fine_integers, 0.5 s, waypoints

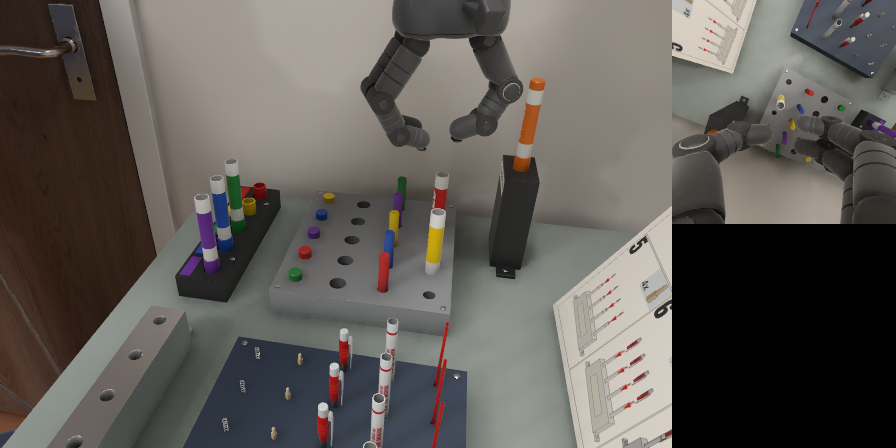R 783 -65 171, -1 0 -100, -100 -9 1, 26, tips 0 -25 159, 15 24 160, -15 23 160. Camera 633 -598 418, 6 83 -55, 100 -8 -1
78289,-6468,17142,23165,-21085,-56,2635,0,-2518,15888,1517,2412,16016,-1517,2322,16017

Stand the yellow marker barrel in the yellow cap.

78945,-6684,7241,23200,-21112,105,2626,0,-2570,15970,1517,2385,16003,-1517,2262,15945
